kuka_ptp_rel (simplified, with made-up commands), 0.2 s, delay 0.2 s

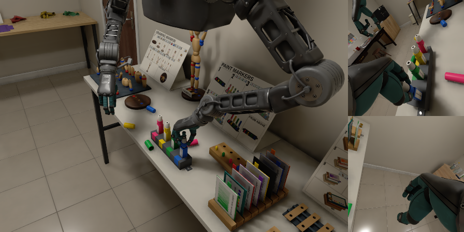R joints -28 51 -32 135 13 -45 11, 241 -141 1022, 0 0 -100, 71 70 0, 40, tips 15 19 125, 23 74 125, 6 75 125, -10 40 66. L joints -3 57 -86 119 -30 -32 47, 79 113 914, 1 1 -100, -47 88 1, 18, tips 15 -30 124, 23 -62 125, 6 -62 126, -10 -42 56. Torso joints 631. Base. Camera 683 706 1585, -57 -62 -54, -74 67 1

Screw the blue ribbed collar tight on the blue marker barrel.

R: PTP_REL {A1 0.08, A2 -0.03, A3 -0.02, A4 -0.04, A5 0.04, A6 -0.01, A7 -0.03}
R: GRIP(40.6)
L: PTP_REL {A1 8.37, A2 -0.90, A3 -7.01, A4 -0.22, A5 10.12, A6 1.91, A7 -10.96}
L: GRIP(2.8)
